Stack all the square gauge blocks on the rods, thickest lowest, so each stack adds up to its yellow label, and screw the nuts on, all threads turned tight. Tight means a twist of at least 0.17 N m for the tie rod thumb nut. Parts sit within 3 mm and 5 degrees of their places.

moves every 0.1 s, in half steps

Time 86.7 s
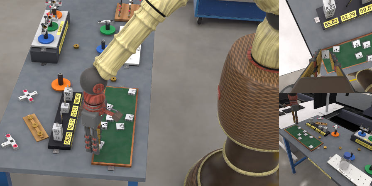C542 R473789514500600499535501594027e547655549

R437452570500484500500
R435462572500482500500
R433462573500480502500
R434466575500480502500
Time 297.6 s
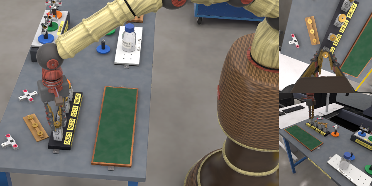C542 R441782530500600500595500530021e533671560

R502492502498570502500
R502492502498538502500
hold
hold
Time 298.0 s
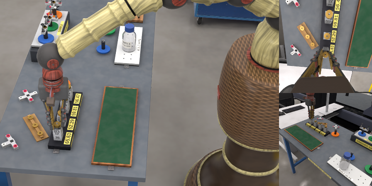C542 R441782530499600500600501507021e533671560

hold
R502492502500534500500
R502492502500560500500
R502492502500550500500
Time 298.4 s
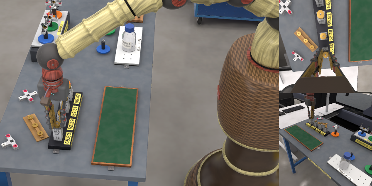C542 R441782530499600500598501482021e533671560

R502492502500522500500
hold
hold
R502492502498502502512
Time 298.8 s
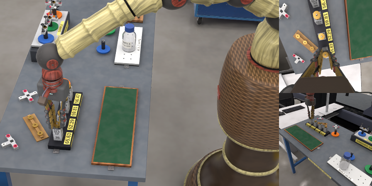C542 R441782530500600500598500478021e533671559

hold
hold
hold
hold
